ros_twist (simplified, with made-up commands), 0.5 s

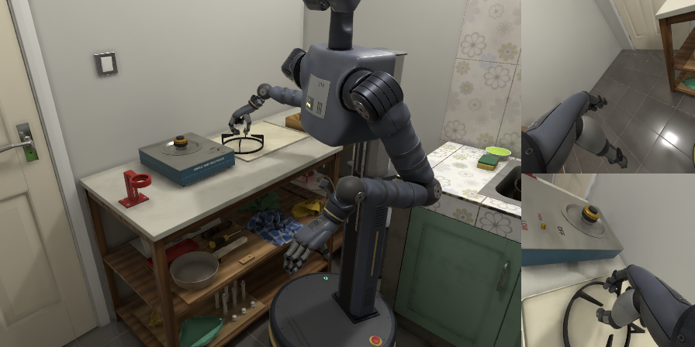R 179 -605 100, 6 -3 -100, 89 -45 6, 38, tips 15 20 124, 23 73 125, 7 73 125, -10 40 66, -21 39 59. L 304 319 67, 0 0 -100, -100 0 0, 96, tips 15 12 123, 21 -106 124, 4 -106 125, -13 -107 122, -28 -104 102. Base. Camera 706 1047 729, -32 -84 -44, -93 36 -2

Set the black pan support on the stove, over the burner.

right_twist: {linear: {x: 0.000, y: 0.001, z: -0.033}, angular: {x: 0.00, y: 0.00, z: 0.00}}
right_gripper: {position: 0.021}
right_thumb: {thumb_x: 0.000, thumb_y: 0.013, thumb_z: 0.000}
right_index: {index_x: 0.001, index_y: -0.018, index_z: 0.000}
right_middle: {middle_x: 0.000, middle_y: -0.018, middle_z: 0.000}
right_ring: {ring_x: 0.000, ring_y: 0.000, ring_z: 0.000}
right_little: {little_x: 0.000, little_y: 0.000, little_z: 0.000}
left_twist: {linear: {x: 0.000, y: 0.000, z: 0.000}, angular: {x: 0.00, y: 0.00, z: 0.00}}
left_gripper: {position: 0.096}
left_thumb: {thumb_x: 0.000, thumb_y: 0.000, thumb_z: 0.000}
left_index: {index_x: 0.000, index_y: 0.000, index_z: 0.000}
left_middle: {middle_x: 0.000, middle_y: 0.000, middle_z: 0.000}
left_ring: {ring_x: 0.000, ring_y: 0.000, ring_z: 0.000}
left_little: {little_x: 0.000, little_y: 0.000, little_z: 0.000}
cmd_vel: {linear: {x: 0.000, y: 0.000}, angular: {z: 0.000}}
